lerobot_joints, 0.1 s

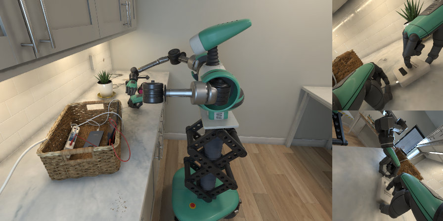R joints 107 52 -121 74 -15 64 71, 536 -201 940, 11 34 -93, -14 93 33, 25, tips 15 19 124, 15 74 125, 6 44 74, -10 40 66, -22 39 60. L joints 97 8 -109 101 31 -83 120, 513 -94 921, 33 -12 -94, -93 -19 -31, 0, tips 16 -37 107, 19 -51 108, 7 -45 63, -10 -43 56, -22 -42 50. Torso joints 258. Base. Camera 236 1007 1494, 4 -88 -47, -100 -5 1
{"right_j1.pos": 106.5, "right_j2.pos": 51.7, "right_j3.pos": -121.3, "right_j4.pos": 74.2, "right_j5.pos": -14.9, "right_j6.pos": 63.8, "right_j7.pos": 71.2, "right_grip.pos": 26, "right_thumb_x.pos": 15.2, "right_thumb_y.pos": 19.4, "right_thumb_z.pos": 124.3, "right_index_x.pos": 14.9, "right_index_y.pos": 74.2, "right_index_z.pos": 125.2, "right_middle_x.pos": 6.3, "right_middle_y.pos": 43.9, "right_middle_z.pos": 74.4, "right_ring_x.pos": -9.9, "right_ring_y.pos": 40.2, "right_ring_z.pos": 66.0, "right_little_x.pos": -21.6, "right_little_y.pos": 39.0, "right_little_z.pos": 59.8, "left_j1.pos": 97.4, "left_j2.pos": 8.1, "left_j3.pos": -108.7, "left_j4.pos": 100.5, "left_j5.pos": 31.5, "left_j6.pos": -83.0, "left_j7.pos": 119.7, "left_grip.pos": 0, "left_thumb_x.pos": 16.3, "left_thumb_y.pos": -37.2, "left_thumb_z.pos": 106.7, "left_index_x.pos": 19.1, "left_index_y.pos": -50.9, "left_index_z.pos": 108.4, "left_middle_x.pos": 6.5, "left_middle_y.pos": -44.9, "left_middle_z.pos": 62.9, "left_ring_x.pos": -10.0, "left_ring_y.pos": -42.9, "left_ring_z.pos": 55.9, "left_little_x.pos": -21.7, "left_little_y.pos": -42.0, "left_little_z.pos": 50.4, "t1.pos": 257.8, "forward.pos": 0.0, "left.pos": 0.0, "turn_left.pos": 0.0}

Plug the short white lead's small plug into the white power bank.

{"right_j1.pos": 106.0, "right_j2.pos": 50.9, "right_j3.pos": -121.9, "right_j4.pos": 73.8, "right_j5.pos": -15.7, "right_j6.pos": 63.2, "right_j7.pos": 71.2, "right_grip.pos": 23, "right_thumb_x.pos": 15.2, "right_thumb_y.pos": 20.1, "right_thumb_z.pos": 124.3, "right_index_x.pos": 16.6, "right_index_y.pos": 69.8, "right_index_z.pos": 125.6, "right_middle_x.pos": 6.2, "right_middle_y.pos": 43.5, "right_middle_z.pos": 74.2, "right_ring_x.pos": -10.3, "right_ring_y.pos": 40.3, "right_ring_z.pos": 66.2, "right_little_x.pos": -21.4, "right_little_y.pos": 39.1, "right_little_z.pos": 59.7, "left_j1.pos": 97.0, "left_j2.pos": 7.0, "left_j3.pos": -108.3, "left_j4.pos": 99.2, "left_j5.pos": 32.0, "left_j6.pos": -84.6, "left_j7.pos": 120.3, "left_grip.pos": 0, "left_thumb_x.pos": 18.7, "left_thumb_y.pos": -48.7, "left_thumb_z.pos": 100.2, "left_index_x.pos": 21.6, "left_index_y.pos": -40.4, "left_index_z.pos": 100.9, "left_middle_x.pos": 6.5, "left_middle_y.pos": -44.6, "left_middle_z.pos": 63.0, "left_ring_x.pos": -10.1, "left_ring_y.pos": -43.0, "left_ring_z.pos": 56.2, "left_little_x.pos": -21.3, "left_little_y.pos": -42.1, "left_little_z.pos": 50.3, "t1.pos": 257.4, "forward.pos": 0.0, "left.pos": 0.0, "turn_left.pos": 0.0}
